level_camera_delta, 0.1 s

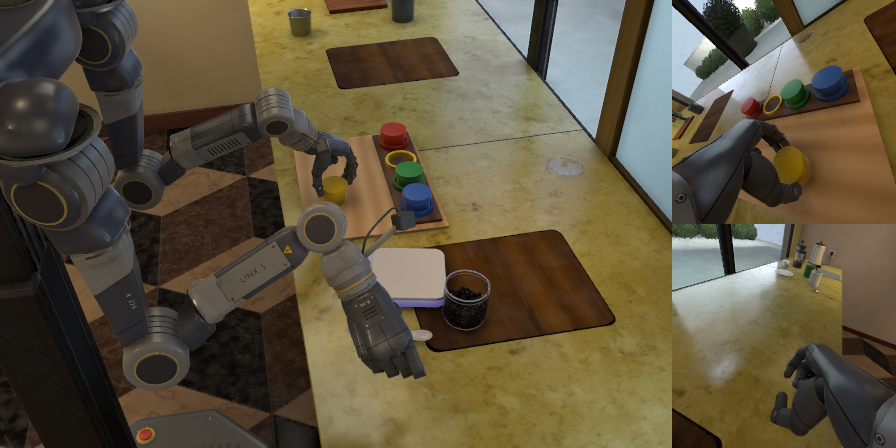R 76 788 649, 40 91 11, 24 1 -97, 12, tips 17 28 106, 18 66 108, 6 43 75, -10 40 66, -21 39 59. L -43 838 1153, 0 100 1, -77 0 -64, 53, tips 15 -11 125, 24 -79 125, 6 -80 125, -10 -40 66, -21 -39 59. Base. Camera 887, -3 63 77, 100 5 0

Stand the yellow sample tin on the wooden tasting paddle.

R500500500500500500501t500500500i500499500m500500500r500500500l501500500 L500500500500500500482t503464491i498517497m499516496r500500498l500500498
